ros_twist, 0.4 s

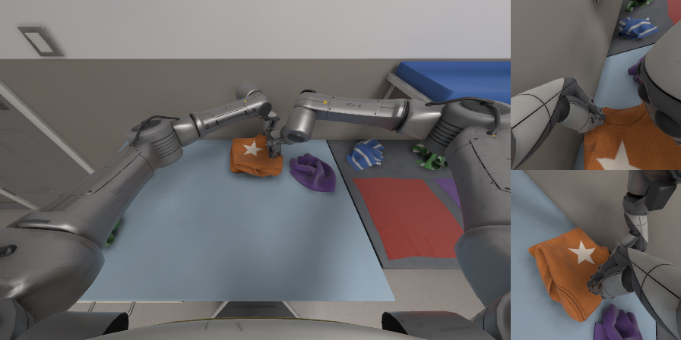R 642 -76 861, 0 0 -100, 95 30 0, 0, tips 19 52 134, 26 58 136, 8 51 135, -11 52 132. L 778 -63 858, -4 5 -100, -63 77 6, 0, tips 18 -46 134, 26 -52 135, 6 -53 136, -11 -51 132. Base. Head 0 48. Camera 135 -1 1341, 67 0 -75, 0 -100 0

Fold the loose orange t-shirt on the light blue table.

right_twist: {linear: {x: 0.000, y: 0.003, z: 0.006}, angular: {x: 0.00, y: -0.01, z: -0.01}}
right_gripper: {position: 0.000}
right_thumb: {thumb_x: -0.015, thumb_y: -0.101, thumb_z: 0.056}
right_index: {index_x: 0.012, index_y: 0.052, index_z: 0.029}
right_middle: {middle_x: 0.005, middle_y: 0.034, middle_z: 0.016}
right_ring: {ring_x: 0.000, ring_y: 0.010, ring_z: 0.000}
left_twist: {linear: {x: -0.001, y: 0.003, z: 0.007}, angular: {x: -0.01, y: -0.01, z: -0.01}}
left_gripper: {position: 0.000}
left_thumb: {thumb_x: 0.000, thumb_y: 0.000, thumb_z: 0.000}
left_index: {index_x: 0.000, index_y: 0.000, index_z: 0.000}
left_middle: {middle_x: 0.000, middle_y: 0.000, middle_z: 0.000}
left_ring: {ring_x: 0.000, ring_y: 0.000, ring_z: 0.000}
cmd_vel: {linear: {x: 0.000, y: 0.000}, angular: {z: 0.000}}
head: {pan: 0.00, tilt: 0.00}
